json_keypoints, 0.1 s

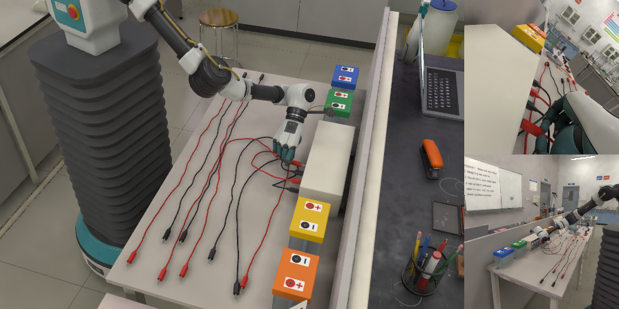R 90 -685 40, -25 -7 -96, -94 -21 26, 0, tips 17 37 105, 19 54 107, 7 45 63, -10 43 56, -22 42 51. Base. Camera -849 -1136 1019, 60 43 -67, 58 -81 0
{"arm": {"points": [120.5, -676.2, 155.9, 99.4, -682.8, 37.5, 80.6, -687.0, 42.8], "thumb": [17.4, 36.7, 105.3], "index": [18.9, 54.4, 106.9], "middle": [6.7, 44.6, 62.8], "ring": [-10.0, 43.4, 55.6], "little": [-22.0, 42.2, 50.9]}, "base": [0.0, 0.0, 0.000]}

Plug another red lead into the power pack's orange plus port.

{"arm": {"points": [122.1, -681.0, 155.9, 101.2, -687.7, 37.4, 81.9, -692.1, 42.9], "thumb": [18.4, 39.7, 103.9], "index": [19.4, 50.8, 105.1], "middle": [6.7, 44.6, 63.4], "ring": [-10.1, 43.7, 55.3], "little": [-21.6, 42.3, 51.0]}, "base": [0.0, 0.1, 0.000]}
